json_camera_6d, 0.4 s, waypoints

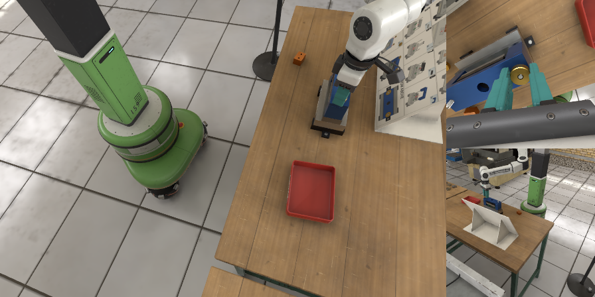R 321 -142 712, 9 48 87, -57 74 -35, 28. Base. Camera 1561, -8 -48 -87
{"arm": {"position": [0.321, -0.142, 0.712], "rotation": [0.820, 0.462, -0.336, -0.565, 0.745, -0.355], "gripper": 0.028}, "base": [0.000, 0.000, 0.000]}

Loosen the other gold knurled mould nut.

{"arm": {"position": [0.322, -0.142, 0.712], "rotation": [0.934, -0.345, 0.098, 0.348, 0.807, -0.476], "gripper": 0.000}, "base": [0.000, 0.000, 0.000]}
